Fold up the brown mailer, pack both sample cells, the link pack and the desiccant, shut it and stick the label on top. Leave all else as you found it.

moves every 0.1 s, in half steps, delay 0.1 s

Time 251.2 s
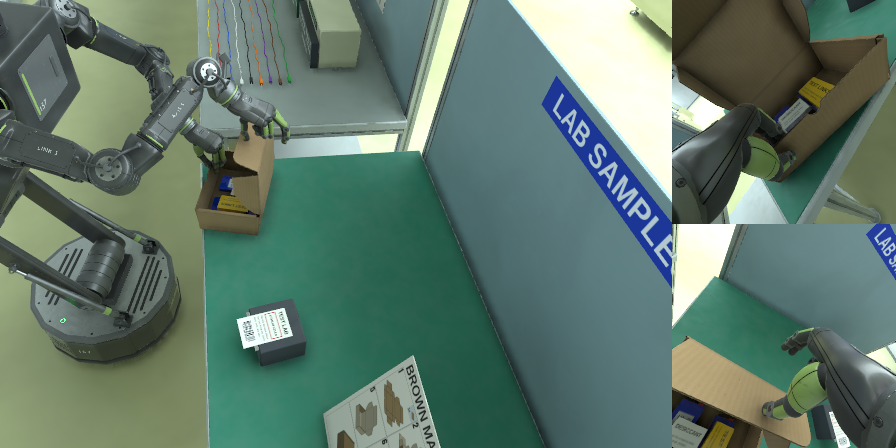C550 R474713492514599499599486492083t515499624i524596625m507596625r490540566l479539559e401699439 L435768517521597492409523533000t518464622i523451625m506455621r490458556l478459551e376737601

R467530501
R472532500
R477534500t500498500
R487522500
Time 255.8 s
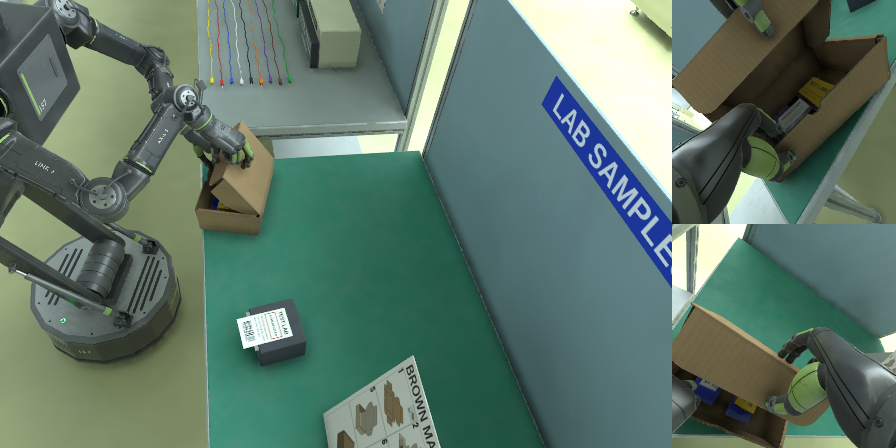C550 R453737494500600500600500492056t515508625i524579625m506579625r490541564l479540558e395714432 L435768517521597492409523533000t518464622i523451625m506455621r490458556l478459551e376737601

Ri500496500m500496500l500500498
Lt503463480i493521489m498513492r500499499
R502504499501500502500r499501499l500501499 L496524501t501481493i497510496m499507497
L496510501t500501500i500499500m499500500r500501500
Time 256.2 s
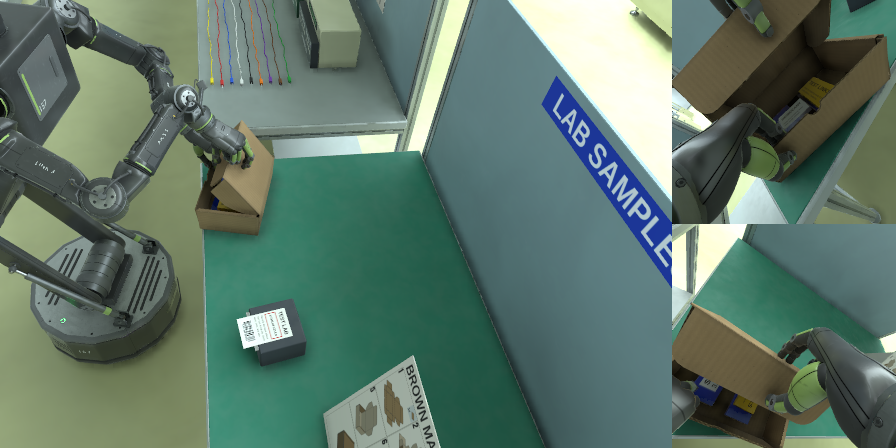C550 R453737494500600500600500492054t515509625i524578626m506578625r490540561l479540556e395714432 L435768517521597492409523533000t518464622i524451625m506455621r490458556l478459551e376737601

L497504500t500503500i500498500m500498500r500501500
Lt499504500i501494501m499497499
R498502497 L494494499t498511501i501483501m500483501r500501502l500501502
L492480499t497517501i500480499m501479501r500501506l501502505
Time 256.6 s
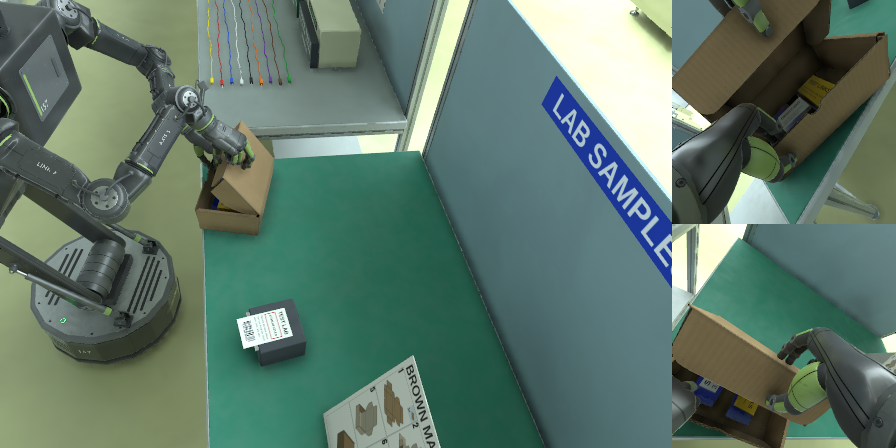C550 R454737494499600500600501492053t515509625i524576625m506576625r490541560l478541555e395714432 L435769517519598493408521534002t519467623i524448626m506452622r490458556l478459551e376737601

Rt500508500i499499500m500499500r500500499l500500499 L491454502t497511501i499485499m500479503r500501505l500501504e512484506
L488430504t498499501i499496499m500492502l500501503e522474508
Rr500501499 L486428534500510500500t499501501i500496500m500493502r500500502l500500502
Rr500501499l501500499 L486446578500526500500t500498500i500499500m500499500r500500502
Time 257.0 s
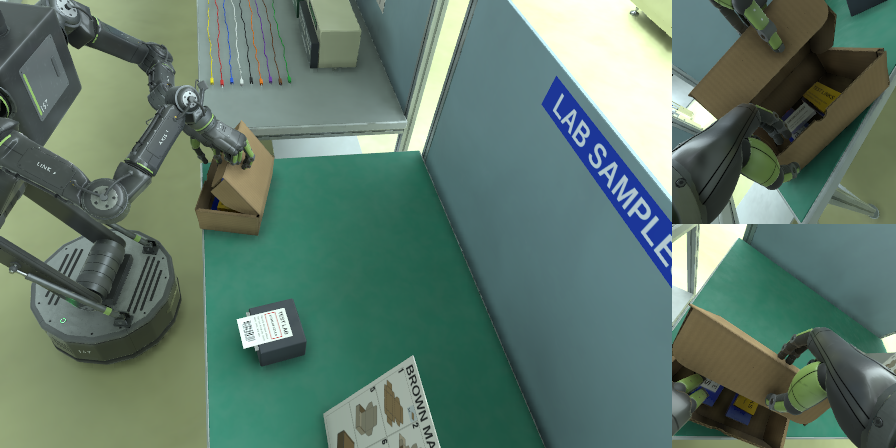C550 R454737494499600500600501492052t515510625i523577626m506577625r490541560l478541554e394714432 L434760518520598493408521533035t516479624i524429625m506430625r490459561l478460555e379734602

Rt499505499r500501499 L487462612498536501500t500506500i500493500m500493500r500500502l501500502
L485466622500538503500t500501500i500498500m500498500r500500502
Rt499504500m501499500 L487468618500538503500t500508500i500493500m500492500r500500502l500500502
Rt500503500i501500500m501500500 L489468611498536501500m500495500r500500502l500500502
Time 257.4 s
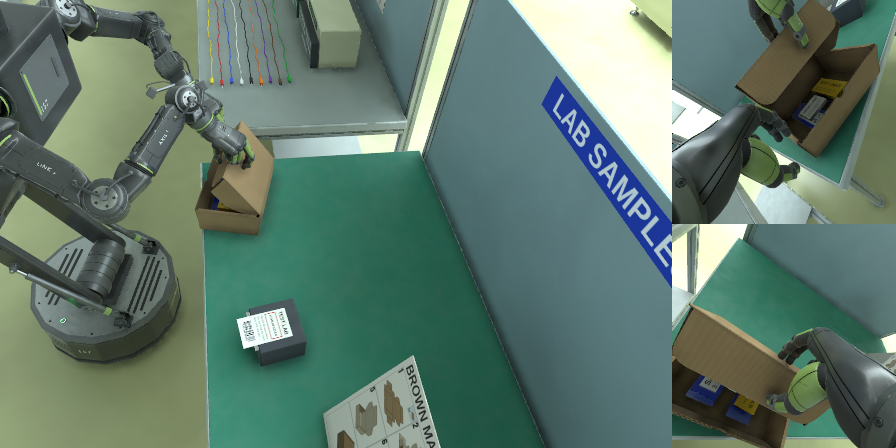C550 R454737494499600500600501492052t514510624i523577626m506577625r490542559l479541553e394714432 L431751539517598489418520554041t515481624i524425625m506425625r490459564l479461557e368717625

Rt500502500i501501500m500501500r500500501l500500501 L493472590497528500500
Rr500499502l500499502 L496482549499514498500r500500501
Rt500504500i500499500m500499500
Rt500507500i499496500m500497500l501500500
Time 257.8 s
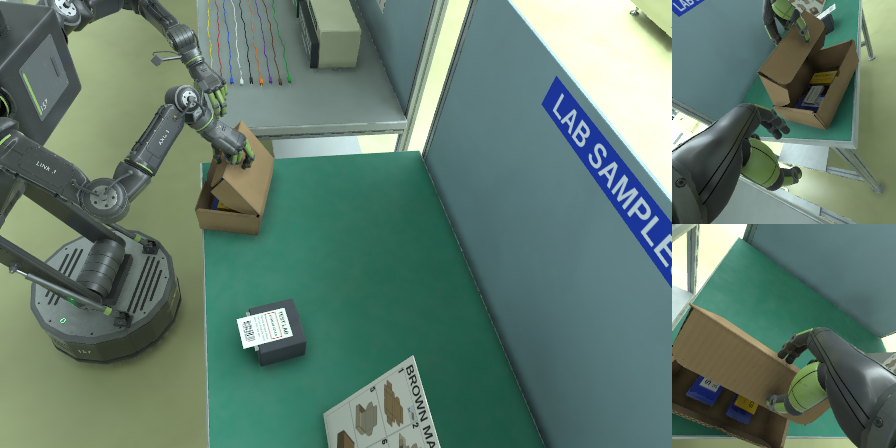C550 R453737494499600500600501492055t514509624i524578626m506578625r490542560l478540554e394714432 L429746557515598485430521569051t515487624i524420625m506420625r490459565l479461559e355699637

Rr500501499
Rt500509499i500496499m500496499
Rm500497499r500501498l500500499
Rt500507500i500498500m500498500l500500499 L496496498
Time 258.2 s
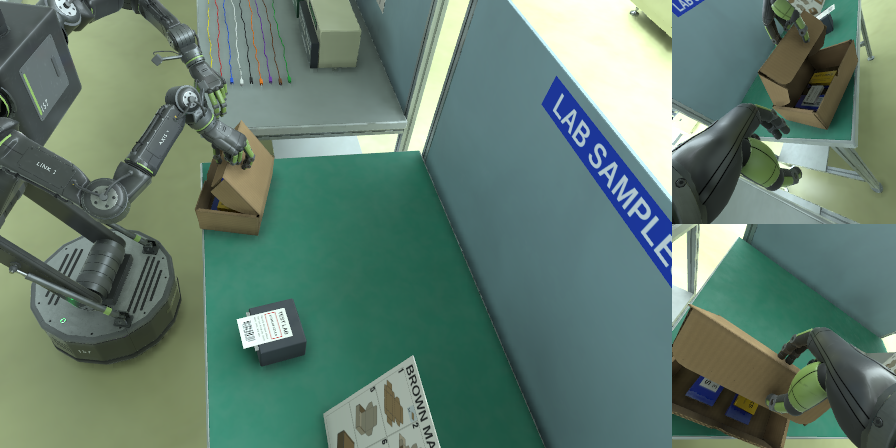C550 R454737494499600500600501492052t515510624i523577626m506577625r490542560l479540554e394714432 L429746557515598485430521569052t515487624i524420625m506420625r490459566l479461559e355699637

Rt500504500m500499500
Rt500503500i500499500r500500501
Rr500499502l500500501
Rt500502500i500499500m500499500l500499502
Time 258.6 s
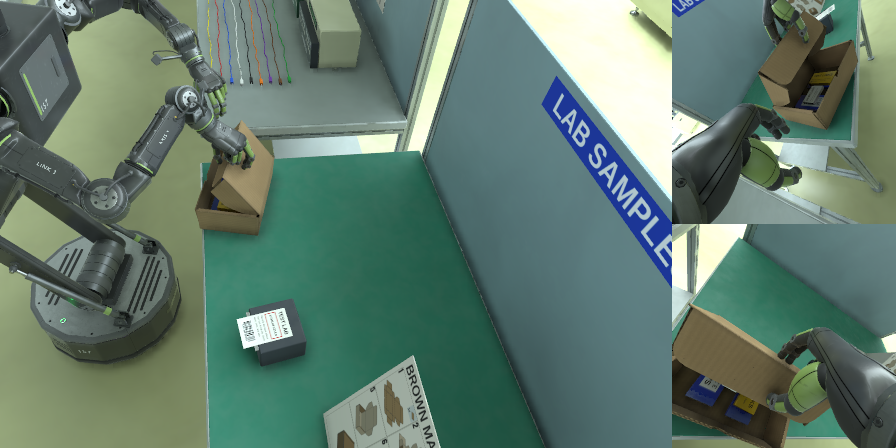C550 R454737494499600500600501492052t515511624i524577626m506577625r490542559l479540554e394714432 L429746557515598486430521569052t515487624i524420625m506420625r490459566l479461559e355699637

Rr500499502l500499502
R490508497498500491500r500500502l501499502
R482518499498500478500t500502500r500500502l501500502
R474526500497500474500r500500502
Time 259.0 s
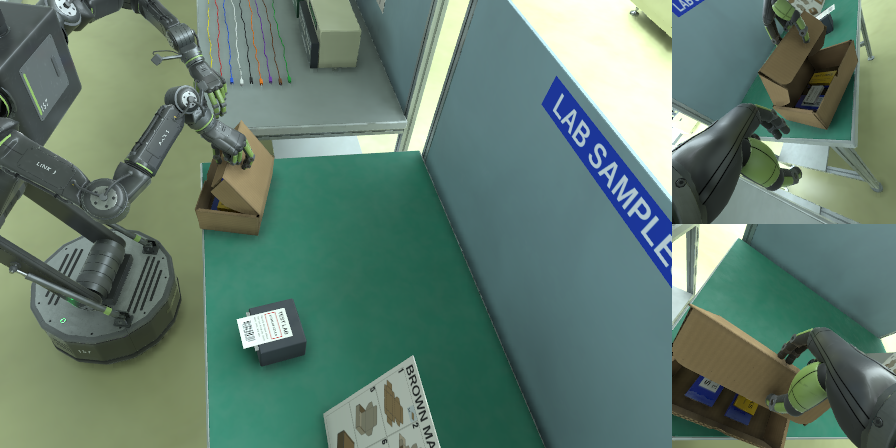C550 R453738494501600500600498492053t515509624i524577626m506577625r490541562l478539556e394715431 L429746557515598486430521569052t515487624i524420625m506420625r490459566l479461559e355699638

R474528500497500474500
R476528499499500473500l500500501e478524479
R479526499499500473500t501504500
R486520498499500483500t501505500
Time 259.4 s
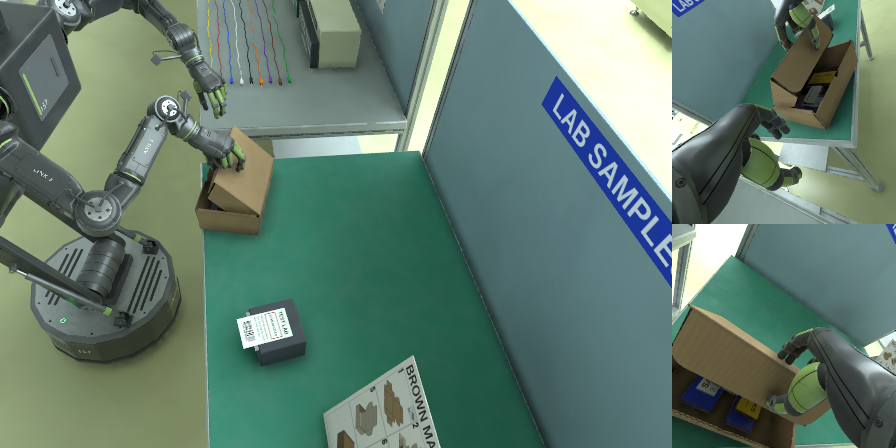C550 R449743494521598498597479492054t514508624i524577626m506577625r490541563l479540557e389721427 L429746557515598486430521569052t515487624i524420625m506420625r490459566l479461559e355699637

R495510497499500493500l500500499
R500502497
Rr500500499
R500502497t500506500i500498499
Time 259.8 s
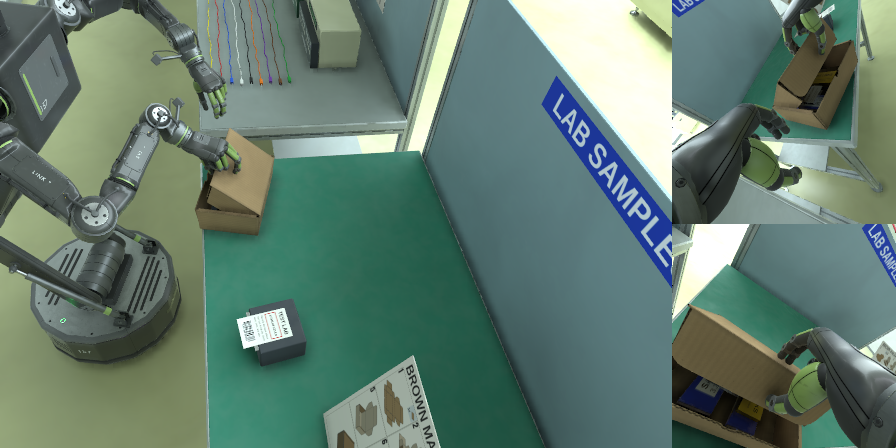C550 R447745494528596498595471492054t515508624i524577626m506577625r490541563l479539557e387723425 L429746557515598486430521569052t515487624i524420625m506420625r490459566l479461559e355699637

R496510498500500490500t501510500i499497500m500497500r500500498l500501499
R489520499499500480500r500501498l500501498
R484524500498500481500i500497500r500501498
R486522498
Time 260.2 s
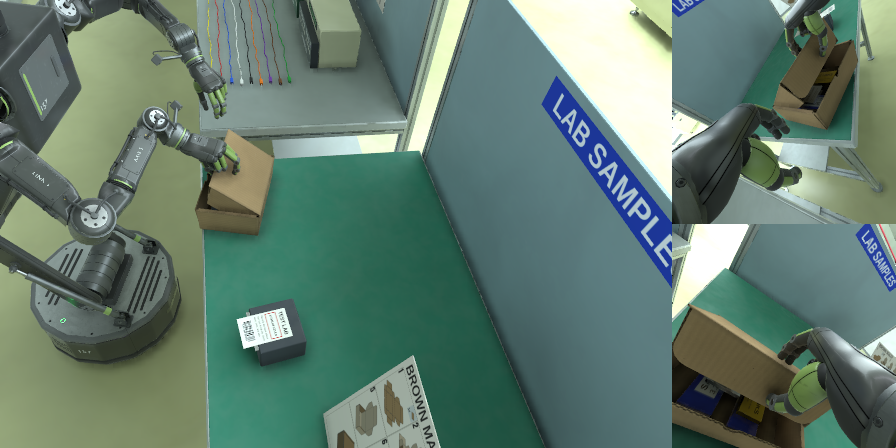C550 R446747494535594497593465492051t515511624i523576626m506576625r490541561l478540556e386725425 L429746557515598486430521569052t515487624i524420625m506420625r490459566l479461559e355699637

R489518499501500502500t500506500m500497499
R492514499502500509500
R492514499501500517500
R490514500500500523500
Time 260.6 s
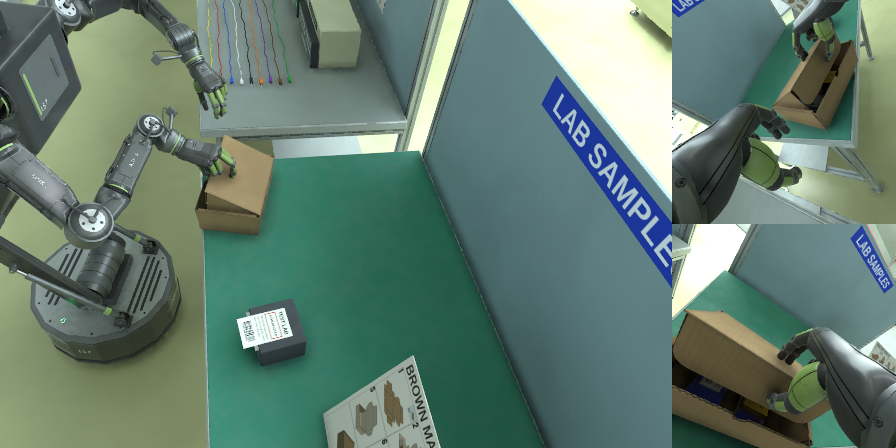C550 R444751494536593497593464492050t515511625i524576625m506577625r490542560l478540555e384727424 L429746557515598486430521569052t515487624i524420625m506420625r490459566l479461559e355699637

R492508499501500517500
hold
R499500498501500502500
hold
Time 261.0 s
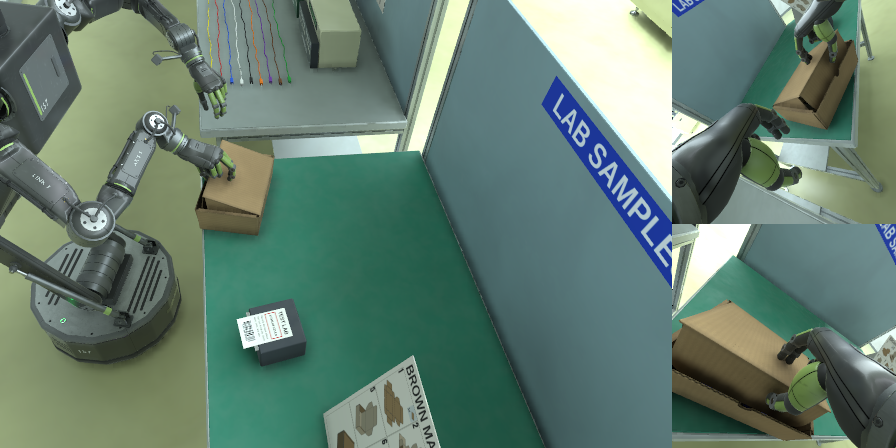C550 R443753495526597498596474492051t515511625i524576625m506578625r490542560l478540555e384727425 L429746557515598486430521569052t515487624i524420625m506420625r490459566l479461559e355699637

R499500498
R492504499501502504500
R483510501500502510500t500506500
R478512502500502510500t500502500i500499500m500499500e500502503
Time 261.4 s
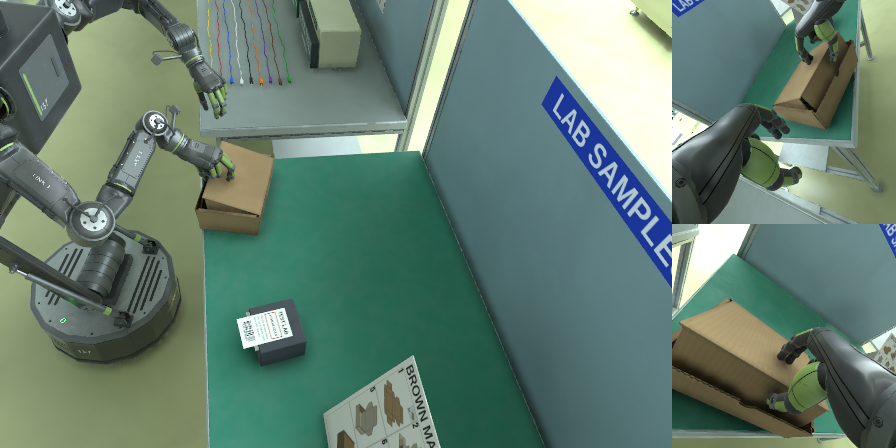C550 R441753495523597498597476491049t515512625i524575625m507577625r490542560l478540555e384728425 L429746557515598486430521569052t515487624i524420625m506420625r490459566l479461559e355699637

R476510502501500507500t500497500e499500498
R474508503502500506500t500494500i500503500m500503500
R474508503501500504500t500493500i500505500m500505500
R480512501501500507500t500491500i500512500m500510500r500500501l500500501
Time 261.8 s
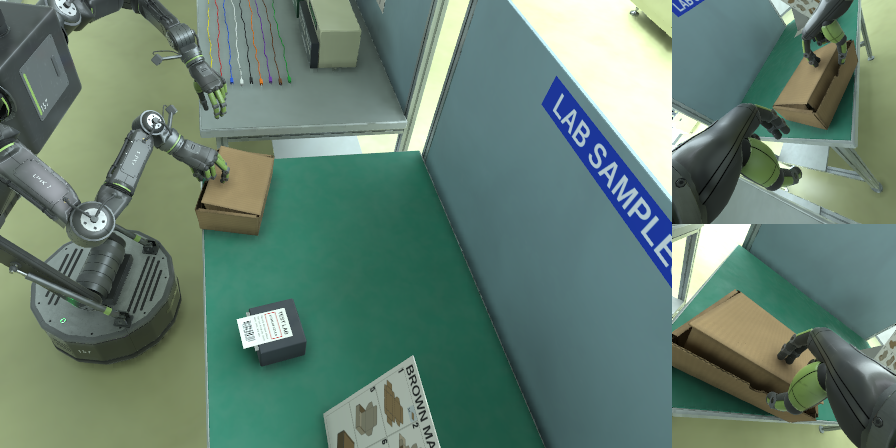C550 R437756496518598498598482491052t515511625i524577625m507579625r490542560l478540555e384728426 L429746557515598485430521569052t515487624i524420625m506420625r490459566l479461559e355699637

R486518501500500510500t500495500i500513500m500510500r500500502l500499502
R490520500502500512500i500511500m500509500l501499503
R492520499502500512500i500503500r500500502l501499503
R495514497502500509500i500498500r500500502
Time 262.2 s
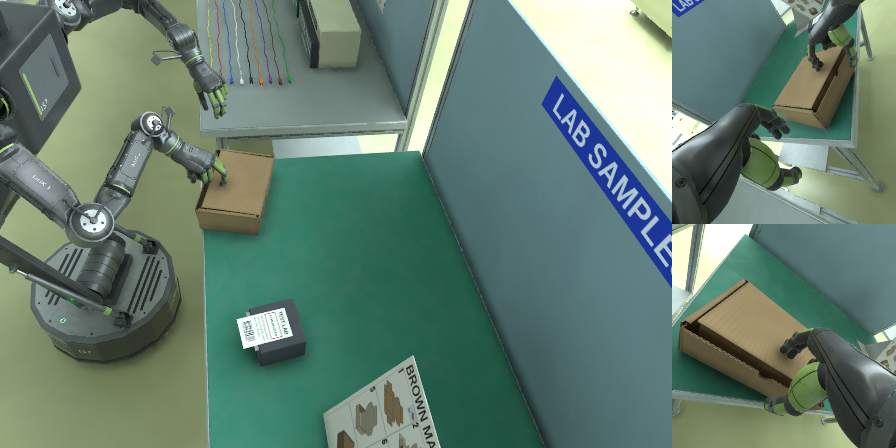C550 R434760496512599499599488491071t514505625i524591626m506590625r490542562l479539557e383730426 L429746557515598486430521569052t515487624i524420625m506420625r490459566l479461559e355699637

Rl500500502
Rr500500502
Ri500498500m499500501
Rm499499501r500499501
R499506498i500498500m499498501
R498508497i500498500r500499501
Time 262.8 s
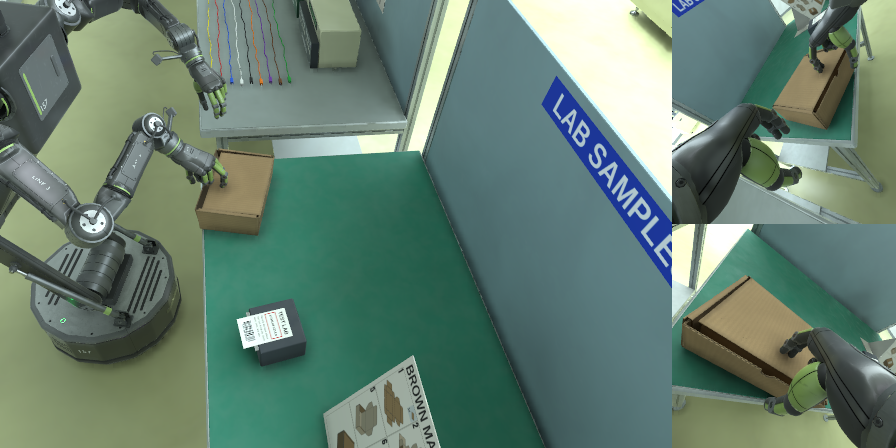C550 R433760496509600500599491491070t514505625i524588625m506591625r490541565l479539560e383730426 L429746557515598486430521569052t515487624i524420625m506420625r490459566l479461559e355699637

R498510497m500498501
R498512497m500497501
hold
hold
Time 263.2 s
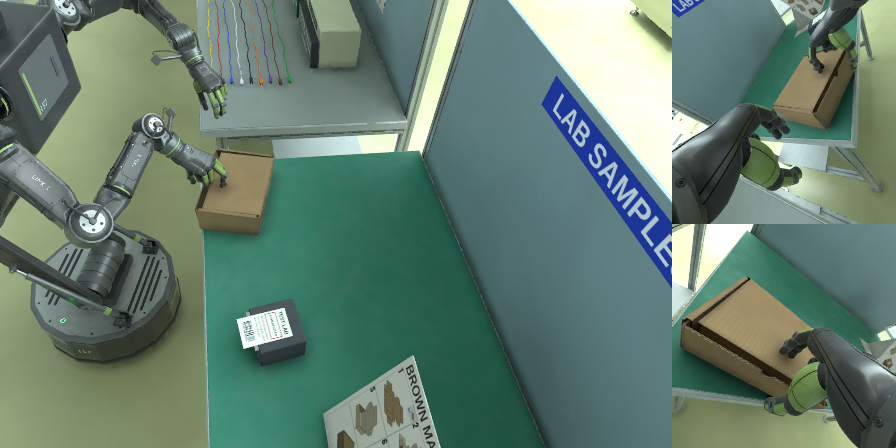C550 R433761496511599500599489491069t514505625i524587625m506590625r490540566l479539560e382730426 L429746557515598486430521569052t515487624i524420625m506420625r490459566l479461559e355699637

R495514497m500497502
Rm500496502
hold
Ri500501500
R498514497m500495501
hold
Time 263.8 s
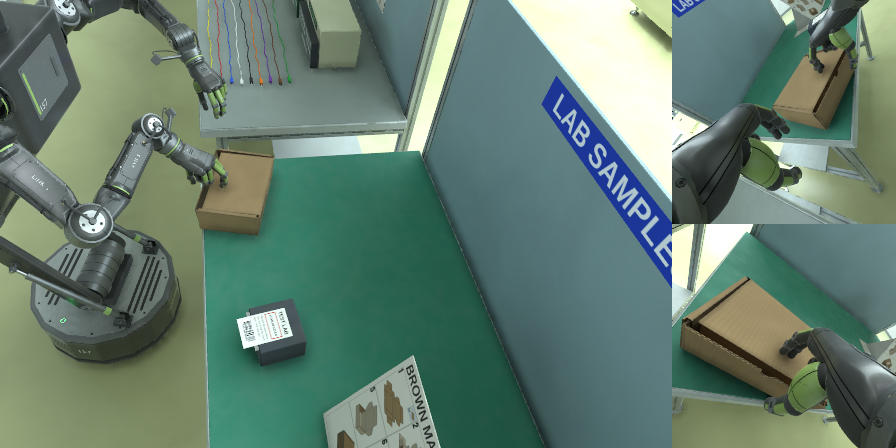C550 R433760496511599499599489491069t514505625i524587625m506590625r490540566l479539560e382731426 L429746557515598485430521569052t515487624i524420625m506420625r490459566l479461559e355699637

Rm501495501
R495512497
hold
Rm500495502
hold
Rm500494501
hold
R495510497
R495504497
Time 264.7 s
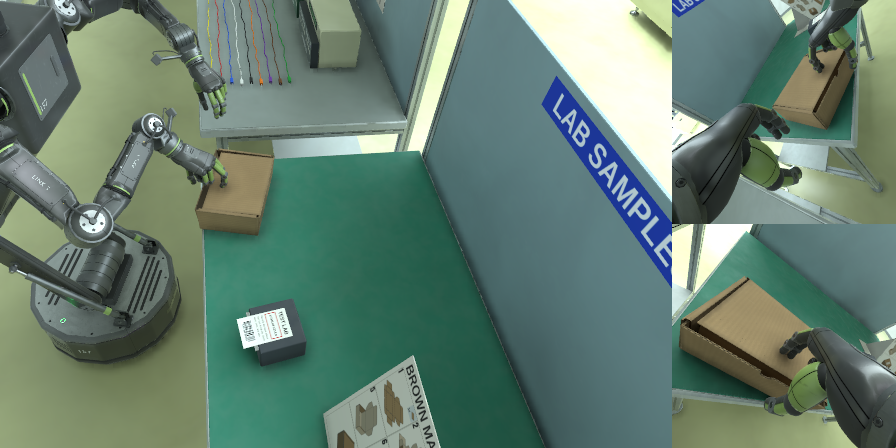C550 R434760496511599499599489491069t514505625i524588625m506589625r490540566l479539560e382730426 L429746557515598486430521569052t515487624i524420625m506420625r490459566l479461559e355699637

R493498498
R494494499
R496490498
R498484497
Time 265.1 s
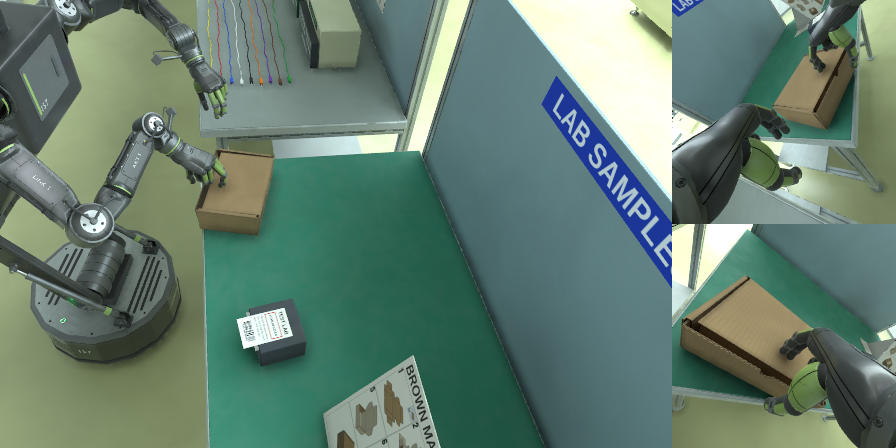C550 R433760496509600499599491491067t514505625i524588625m507586626r490540566l479539560e383730427 L429746557515598486430521569052t515487624i524420625m506420625r490459566l479461559e355699637

R499470498m500503499
R499456498m500504499
R499446498m500504499
R497448500
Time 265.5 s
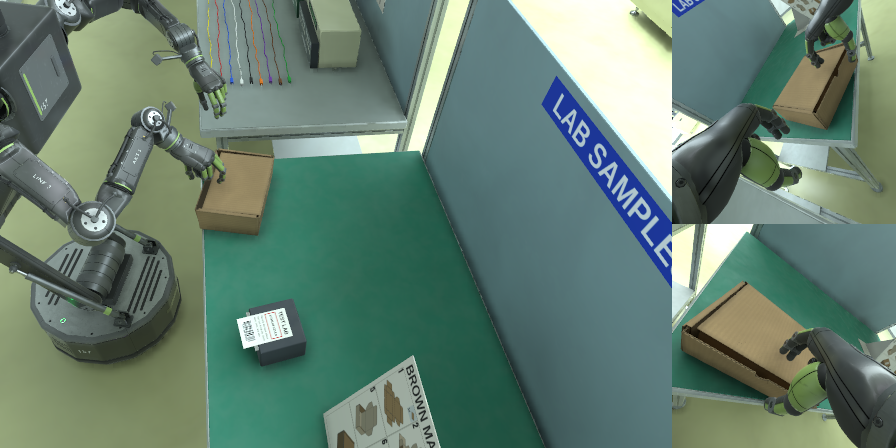C550 R433754496509600499599491491067t514505625i524588625m507586625r490540566l479539560e384728427 L429746557515598486430521569052t515487624i524420625m506420625r490459566l479461559e355699638

R497464500
hold
R499496498
hold
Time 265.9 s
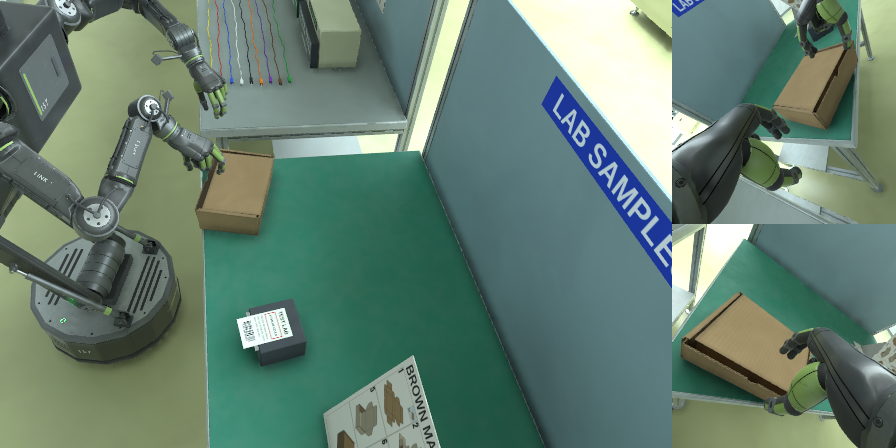C550 R433747496509600499599491491068t514505625i524588625m507588625r490540566l479539560e387726428 L429746557515598486430521569052t515487624i524420625m506420625r490459566l479461559e355699637

hold
hold
R496498498
R493496498
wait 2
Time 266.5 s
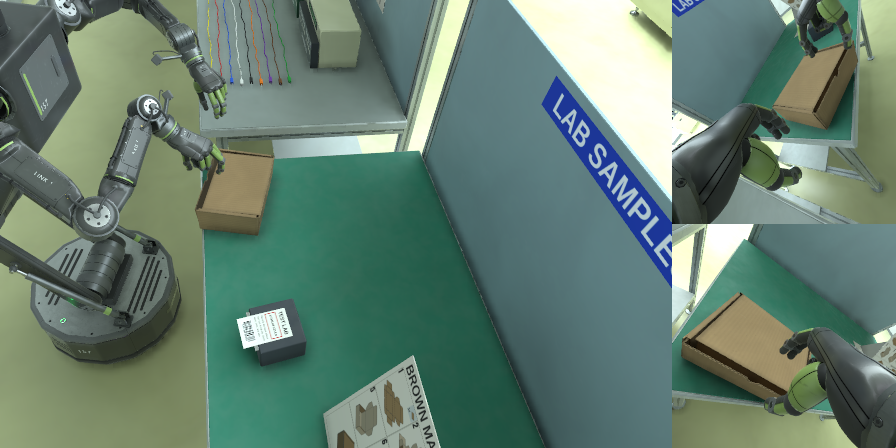C550 R433747496509600499599491491068t514505625i524588625m507588625r490540566l479539560e387726428 L429746557515598486430521569052t515487624i524420625m506420625r490459566l479461559e355699637

hold
B501498500
B506490500
B514477500
B522465500
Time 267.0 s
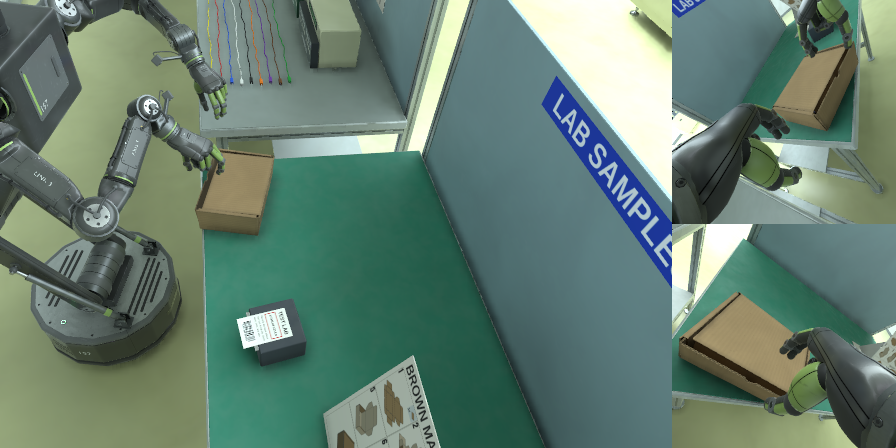C550 R433747495509600499599491491068t514505625i524588625m507588625r490540566l479539560e387726426 L430746555515598485430521569052t515487624i524420625m506420625r490459566l479461559e356699636

B527456500
R504502492 B530451500
B531449501
B530451501
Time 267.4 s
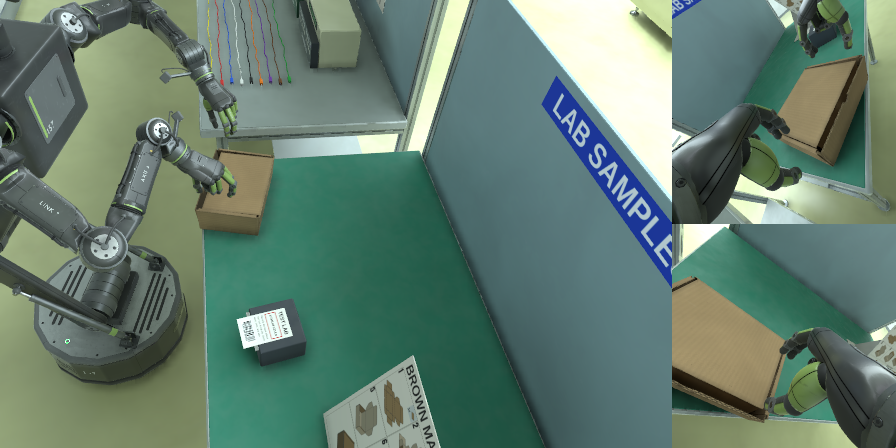C550 R445747473509600500599492491068t514505625i524588625m507588625r490540566l479539560e396726408 L441746533515598486430521569052t515487624i524420625m506420625r490459566l479461559e366700617

B527456500
B522464500
B516475500
B508487500
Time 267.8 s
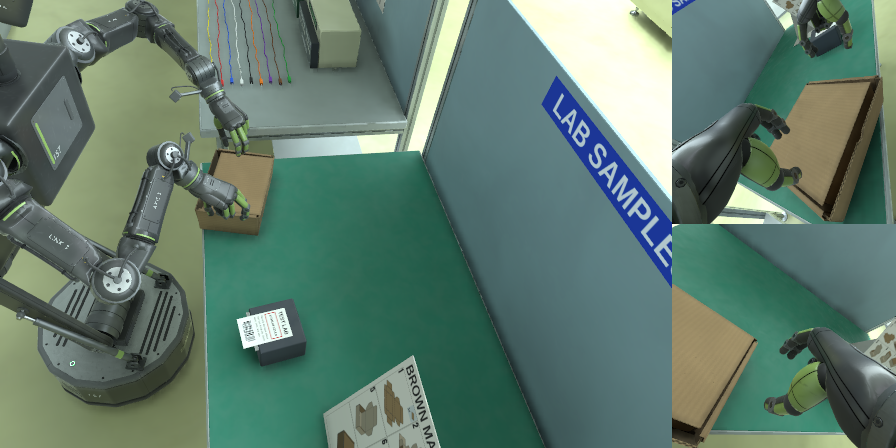C550 R454747455509600500599492491068t514505625i524588625m507588625r490540566l479539560e407726389 L451746515515598486430520569052t515487624i524420625m506420625r490459566l479461559e375699598

hold
hold
hold
hold
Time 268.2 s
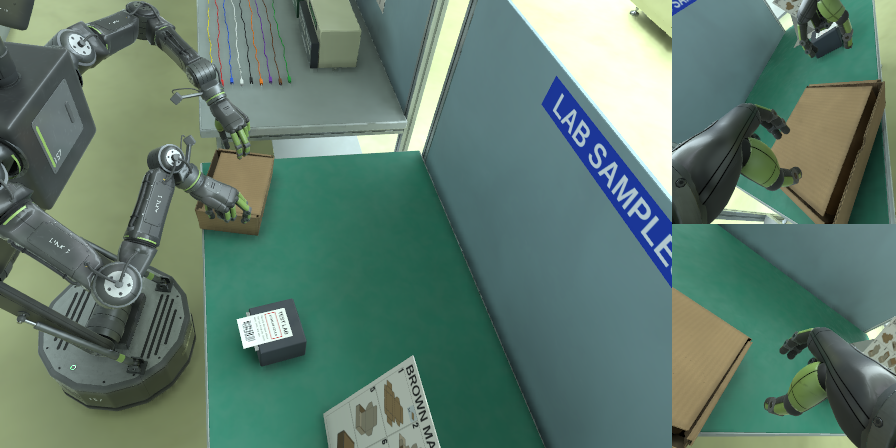C550 R454747454509600499599491491068t514505625i524588625m507588625r490540566l479539560e409726386 L451746515515598486430521569052t515487624i524420625m506420625r490459566l479461559e377699595

hold
hold
hold
hold
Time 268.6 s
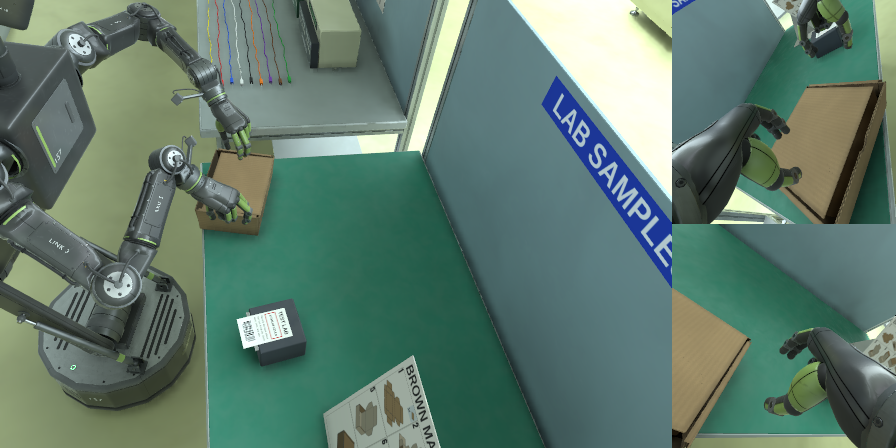C550 R455747453508600499599491491068t514505625i524588625m507588625r490540566l479539560e409726385 L452746514515598486430521569052t515487624i524420625m506420625r490459566l479461559e378699595

R497498500
Ri499502500m499498500
Rt500495500i497507501m499484494
Rt500489500i494513500m498467479
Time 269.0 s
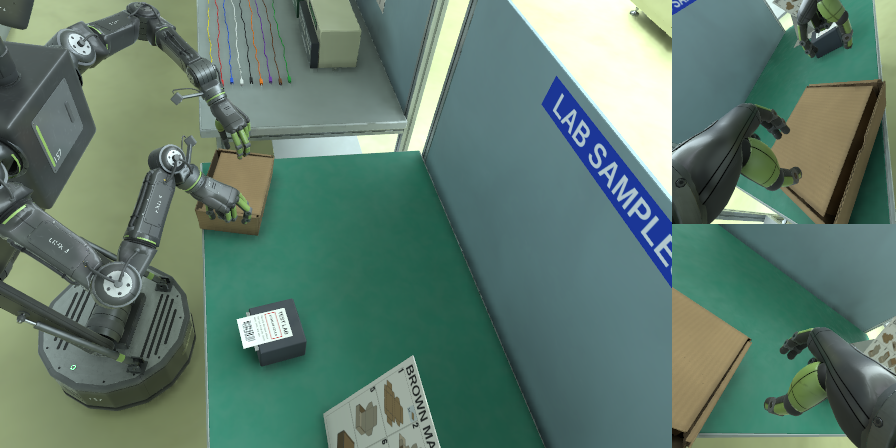C550 R455747454509600499599491491068t514505625i523589625m506587625r490540566l479539560e409726385 L452746514515598486430521569052t515487624i524420625m506420625r490459566l479461559e377699595

Rt501485498i494514498m500463462
Rt501488498i495510497m501475460
Ri497505498m501488475
Rm500497491
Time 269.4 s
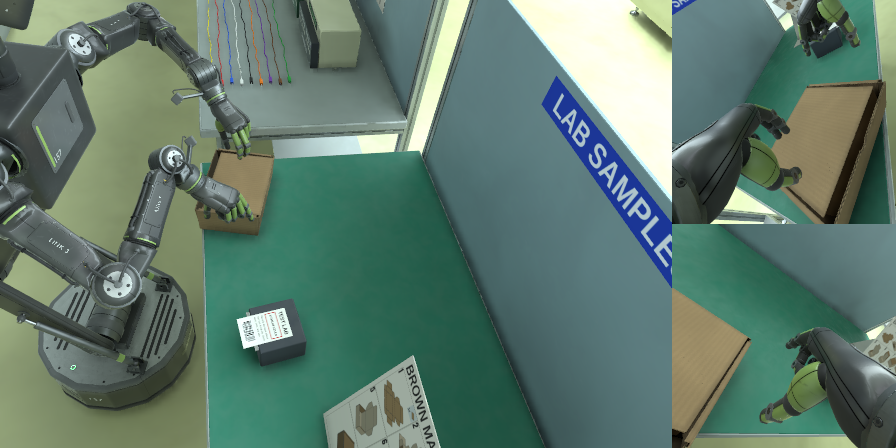C550 R455747454509600499599491491071t515489623i516605624m506546583r490540566l479539560e409726385 L452746514515598486430521569052t515487624i524420625m506420625r490459566l479461559e377699595

Rm500498494
hold
hold
Re508484494
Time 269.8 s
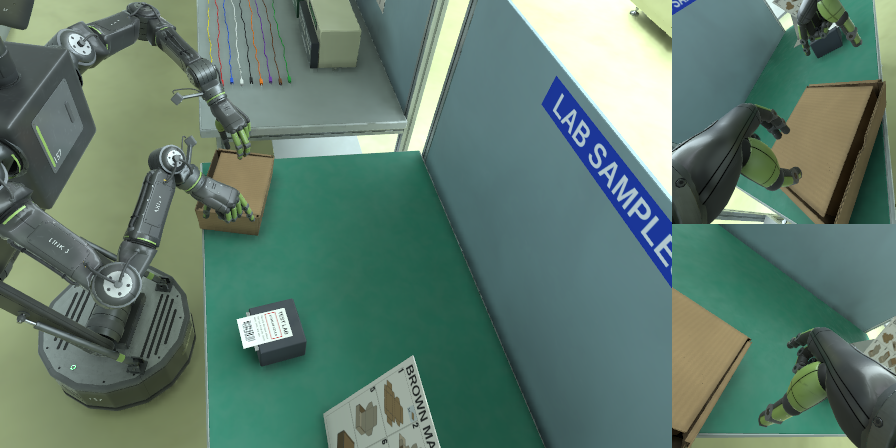C550 R455747454509600499599491491072t515488623i515606623m506543575r490540566l479539560e409726385 L452746514515598486430521569052t515487624i524420625m506420625r490459566l479461559e377699595

Re519462485
R499496498e522450483
Re522448485
Re516458488
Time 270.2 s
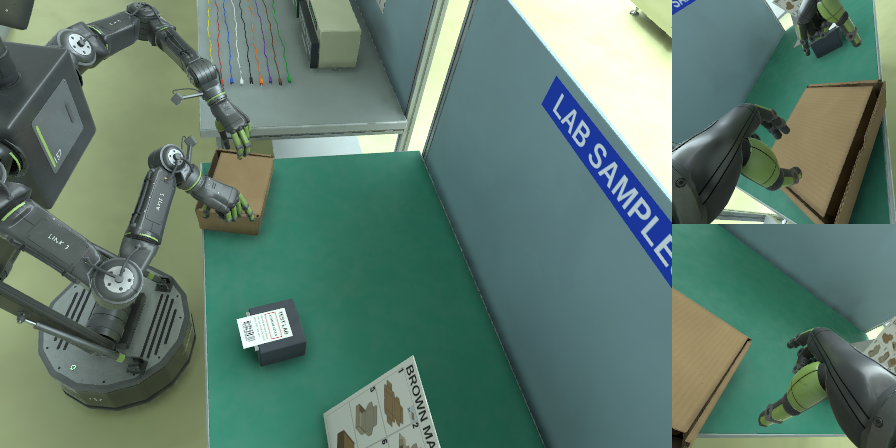C550 R455747454509600499599491491072t515488623i515606623m506543574r490540566l479539560e412720383 L452746514515598486430521569052t515487624i524420625m506420625r490459566l479461559e377699595

R498498497
hold
hold
hold
R497496448502494486500t500505502i500494502
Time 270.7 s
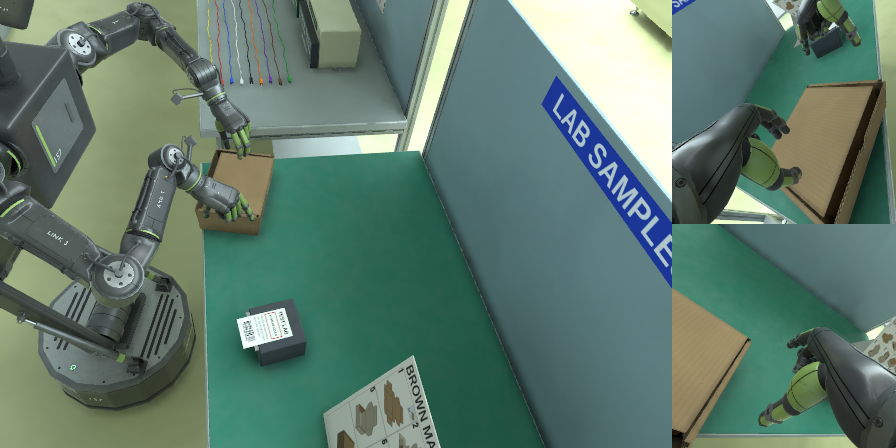C550 R455747454509600499599491491072t515488623i515606623m506543574r490540566l479539560e414714381 L452746514515598486430521569052t515487624i524420625m506420625r490459566l479461559e377699595

R496496398504486473500t500510502i500489502
R494496374503482469500e405484358 L498496494
R494494374502482468500t500511500i500488500e388472367
R495494378504482466500t500509500i500495500e373464379
